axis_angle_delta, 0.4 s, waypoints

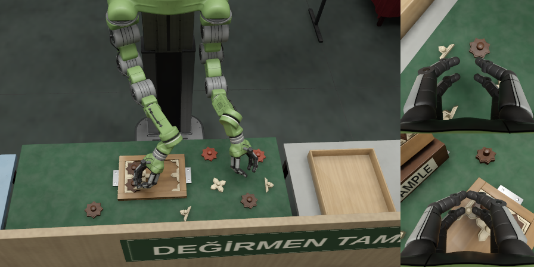R 658 -154 80, 43 -53 -73, -78 -62 0, 0, tips 18 -7 146, 18 6 146, -18 16 147, -18 -11 146. L 631 304 96, 54 30 -79, 48 -88 -1, 27, tips 18 22 146, 18 -22 146, -18 -22 146, -18 22 146. Base. Camera 1506 -63 1674, -56 10 -82, 9 99 5

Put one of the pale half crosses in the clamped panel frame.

right position: 0.0 0.1 -1.6; thumb: 0.0 0.1 -0.1; index: 0.0 -0.3 -0.1; middle: 0.0 -0.5 -0.1; ring: 0.0 0.5 -0.1
left position: 0.0 0.0 0.0; rotation: 0.97 -0.24 -0.05 0.1; gripper: 2.8; index: 0.0 0.0 0.0; middle: 0.0 0.0 0.0; ring: 0.0 0.0 0.0
base: 0.0 0.0 0.0
